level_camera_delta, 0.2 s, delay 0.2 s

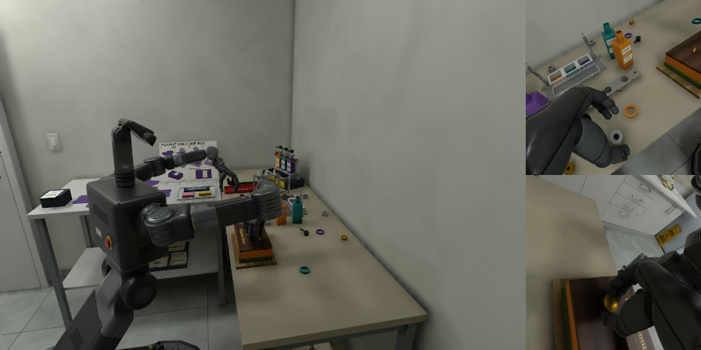R -25 630 1050, 0 100 -1, -48 0 -87, 22, tips 15 28 124, 23 66 125, 6 64 126, -10 41 65, -21 39 59. L -189 576 1451, -7 94 -34, -100 -7 1, 50, tips 15 -14 125, 24 -79 125, 6 -79 125, -10 -40 66, -21 -39 60. Base. Camera 719, 0 32 95, 100 0 0

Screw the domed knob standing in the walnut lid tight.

R500501500501568499484t501512497i499495499m500493498r500500495l501501496 L500500500500500500499t500500500i500500500m500500500r500500499l500500500 B500500500
